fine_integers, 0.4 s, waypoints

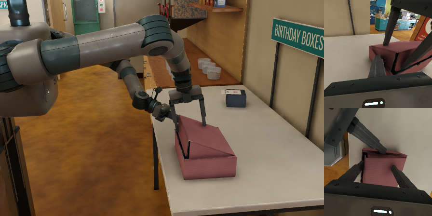R 659 55 921, 17 0 -99, 99 -1 17, 105. L 670 114 897, 83 -45 -33, -40 -89 23, 0. Base. Camera 431 -1154 1474, 8 93 -36, 100 -9 -1
65917,5512,92082,21383,21247,1837,10520,67017,11405,89748,22444,-2921,15015,0,0,0,0

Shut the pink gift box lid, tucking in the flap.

65208,5450,91476,21467,21317,1689,10406,66964,11366,89370,22537,-2946,14900,0,-2,-5,3
